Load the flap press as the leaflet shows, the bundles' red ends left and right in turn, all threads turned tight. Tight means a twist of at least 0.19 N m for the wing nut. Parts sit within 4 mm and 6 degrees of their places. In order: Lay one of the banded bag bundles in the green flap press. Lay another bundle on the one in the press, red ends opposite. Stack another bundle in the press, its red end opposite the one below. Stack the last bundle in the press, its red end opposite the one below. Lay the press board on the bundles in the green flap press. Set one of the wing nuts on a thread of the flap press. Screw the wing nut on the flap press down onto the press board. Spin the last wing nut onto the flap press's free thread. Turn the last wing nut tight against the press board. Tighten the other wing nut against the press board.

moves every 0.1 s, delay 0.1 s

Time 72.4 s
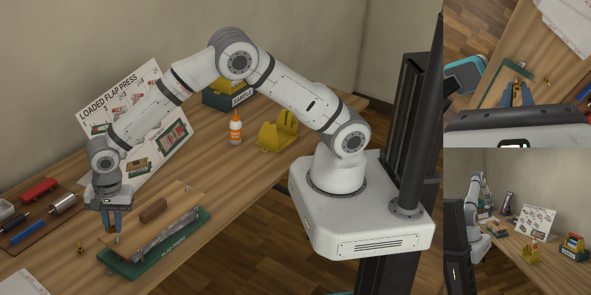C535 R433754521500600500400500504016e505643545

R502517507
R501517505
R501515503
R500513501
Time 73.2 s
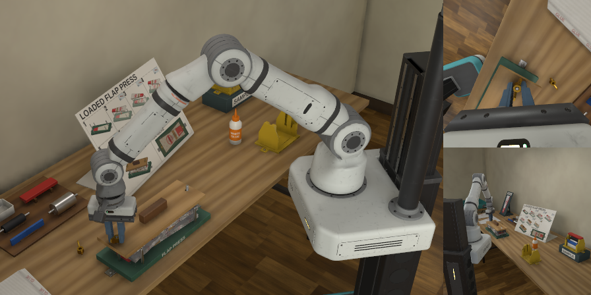C535 R433764523500600500400500509016e502647545

R500503500500555500500
R500503500500554501500
R501503500500536501500
R501503499500515500500
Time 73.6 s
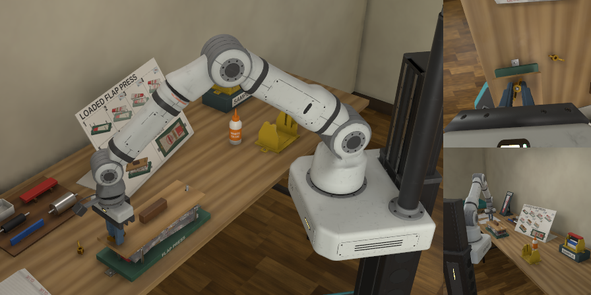C535 R433764524500600500433500575016e502647545

hold
hold
R499501502500500500528
R497498504
hold
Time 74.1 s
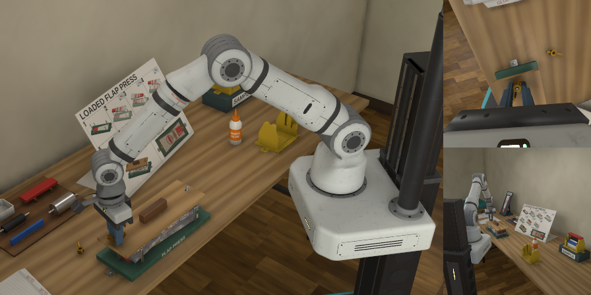C535 R433764524500600500435500576016e502647545

hold
hold
hold
hold
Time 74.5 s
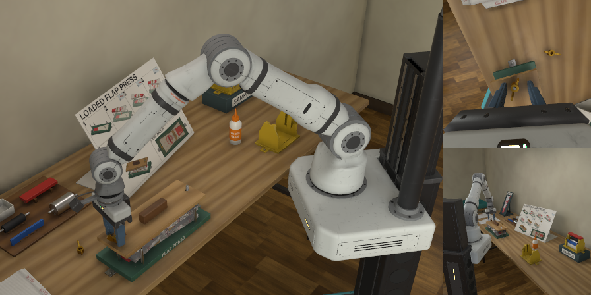C535 R432764524500600500435500576044e502647546

hold
hold
R485497495500494500500
R472495492500487500500
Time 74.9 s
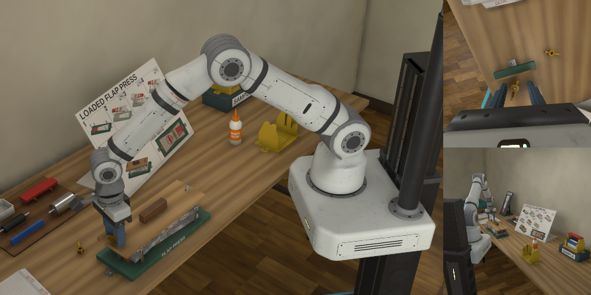C535 R432764524500600500435500576044e502647546

R471497503500484499500
R482500519500484499500
R499499529500485500500
R515500527500484501500
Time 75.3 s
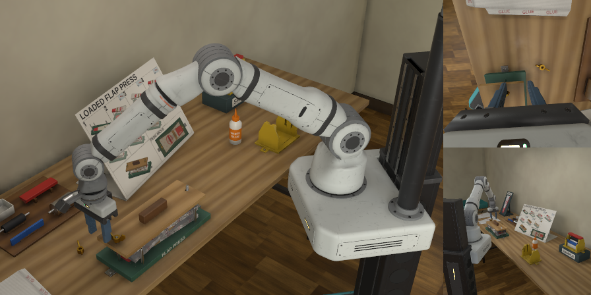C535 R422763527501600500420500559044e497653547

R526500513500484501500
R528499497500484500500
R518499477500484500500
R506500465500484499500
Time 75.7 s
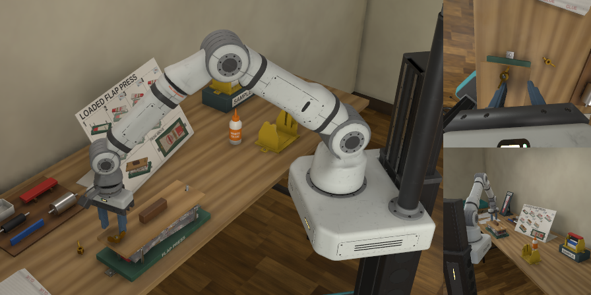C535 R431763531500600500408500540044e501647550

R490500464500485499500
R477500472500485500500
R471501492500485500500
R474501511500484500500
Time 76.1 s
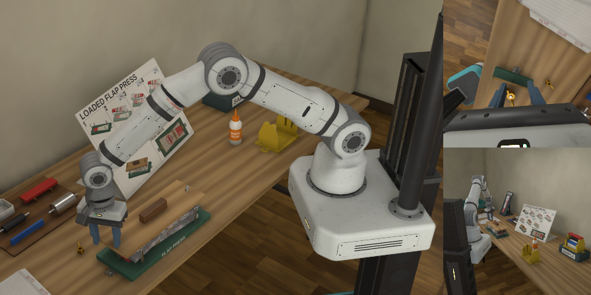C535 R426763518500600500402500518044e500651543

R486500526500484500500
R501499531500484500500
R517499523500485500500
R527500509500485500500
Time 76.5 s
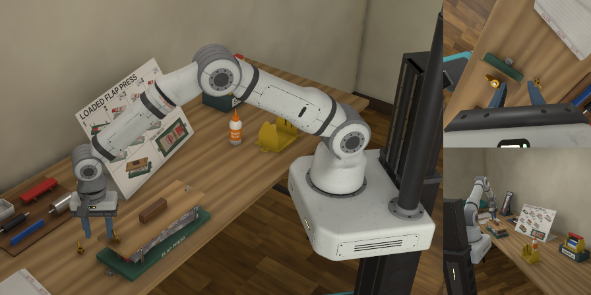C535 R422763528500600500400500495044e496654547

R528500487500484500500
R522500471500484500500
R507500463500484500500
R492500466500485500500
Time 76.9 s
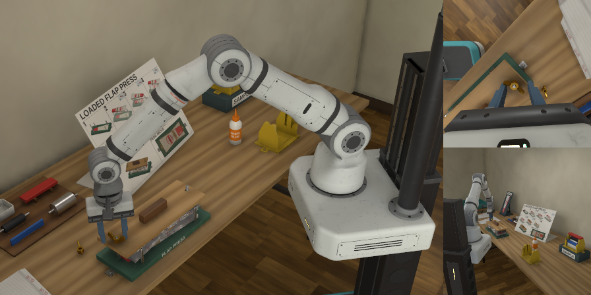C535 R432763520500600500405500470044e502648544

R479500481500485500500
R472500499500484500500
R476500518499484500500
R487500528499484500500
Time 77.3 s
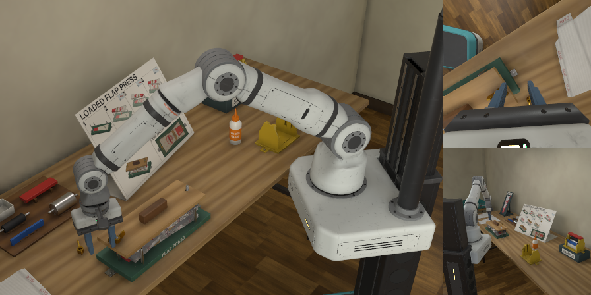C535 R423763517500600500414500449044e497655542

R505500528500485500500
R521500518500485500500
R531499500500484500500
R534499484500484500500
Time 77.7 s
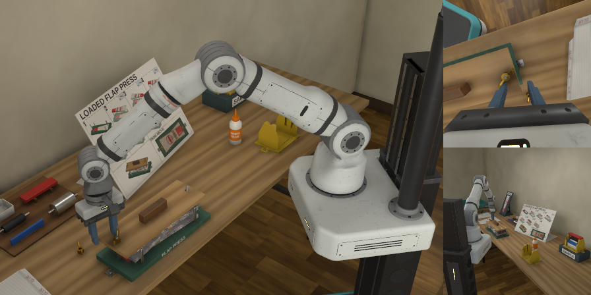C535 R427764525500600500426500433044e498651546

R524500471501484500500
R509500466500485500500
R488500474500485500500
R475500488500484500500
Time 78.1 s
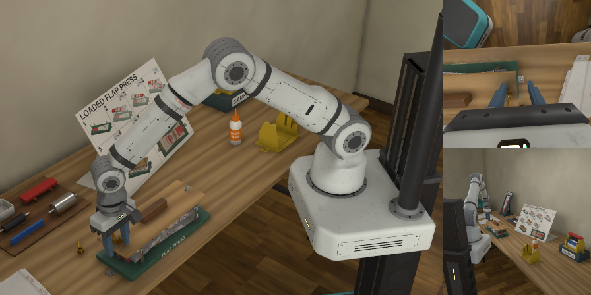C535 R433763513500600500445500416044e502649540

R471501505500484500500
R476501519500485500500
R493500527500485500500
R512499526500484500500
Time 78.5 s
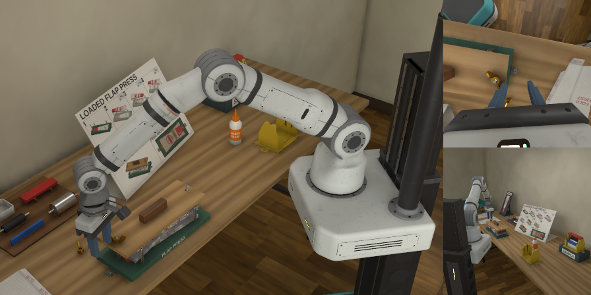C535 R425764518500600500465500406044e498654543

R529499515500484500500
R537499501500484500500
R532500485500484500500
R520500479500486500500
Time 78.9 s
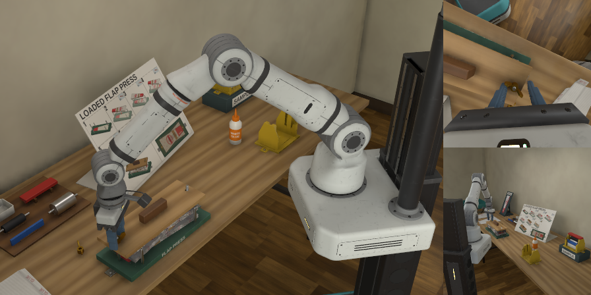C535 R436764521500600500485500401044e503647545

R506501497500491499500
R495501520500497499460
R487500523500500500460
R484500510500500500460
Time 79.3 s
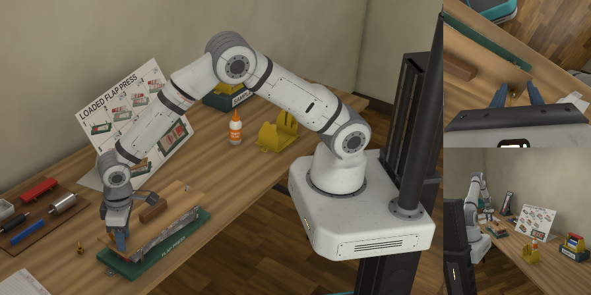C535 R437764523500600500496500400037e504645544

R488500501500500500467
R495500500
hold
hold
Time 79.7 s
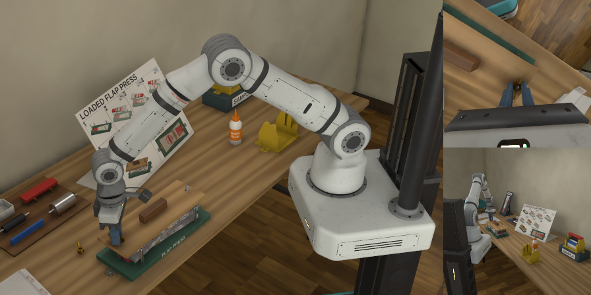C535 R433764524500600500496500400016e502647546

hold
R499499499500522500504
R499499499500544501500
R499499500500554501500
R499499500500555501500
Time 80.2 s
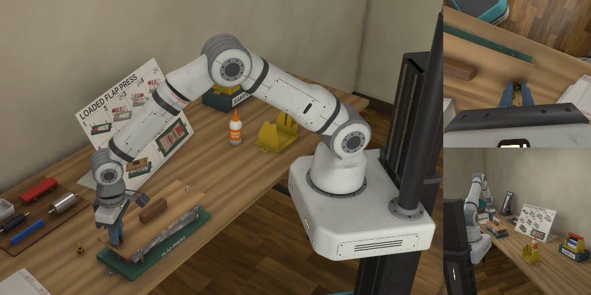C535 R433764524500600500467500405016e502647546

R499499500500555500500
R500499500500555500500
R500499500500555501500
R500499500500555501500
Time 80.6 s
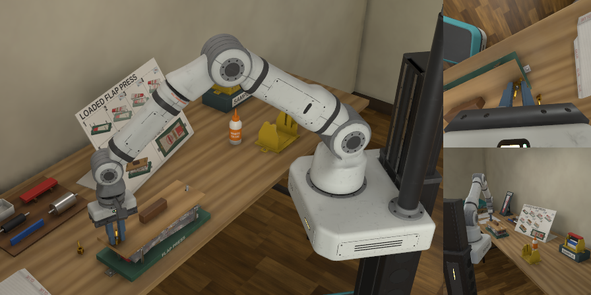C535 R433764523500600500410500456016e502647546

R500499500500555500500
R500499500500555500500
R500499500500555500500
R501499500500554500500
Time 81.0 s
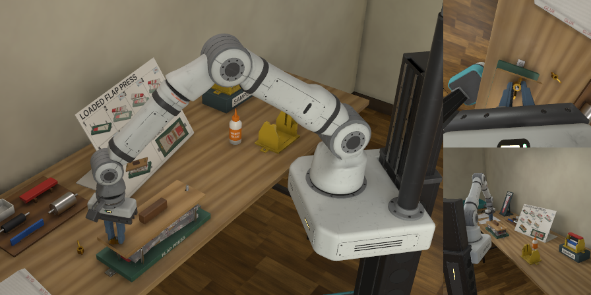C535 R433764523500600500406500533016e502647546

R501499500500554500500
R501499500500555500500
R501499500500555500500
R501499500500551500500
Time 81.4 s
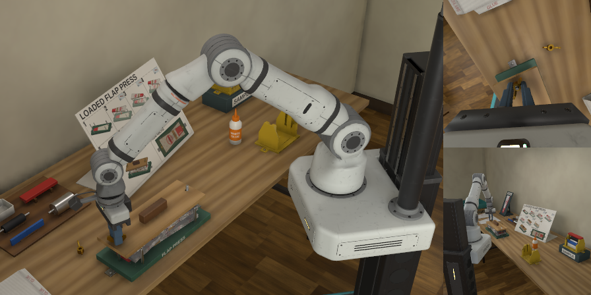C535 R433764524500600500456500590016e502647546

R501499500500533500500
R501499499500513500500
hold
hold
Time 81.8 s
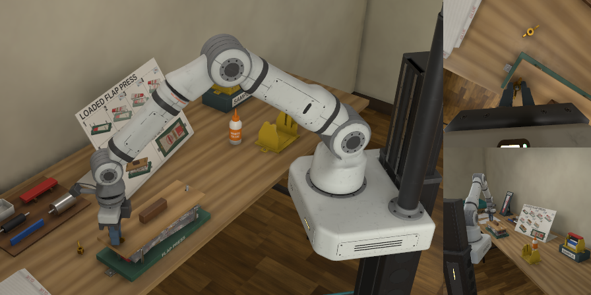C535 R433764524500600500504500600016e502647546

R501499499500520500500
R501499499500539500500
R501499499500549500500
R501499499500550500500
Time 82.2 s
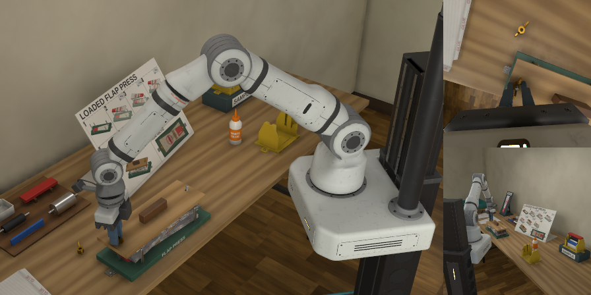C535 R433764524500600500530500595016e502647546

R501499499500550501500
R501499499500549501500
R501500499499549500500
R501500498499547500500
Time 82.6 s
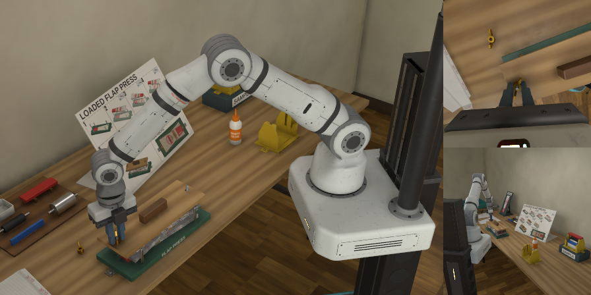C535 R433764524500600501590500545016e502647546

R501500498500530500500
R500499498500512500500
hold
hold
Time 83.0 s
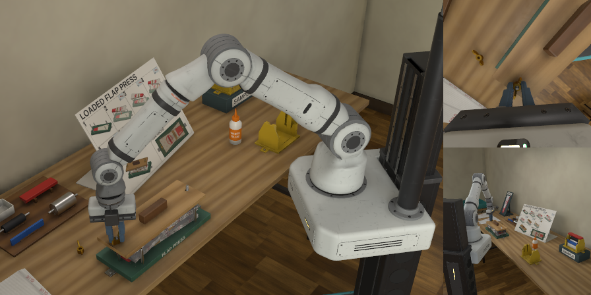C535 R433764524500600501600500510016e502647545

R500499498499499500534
hold
hold
hold
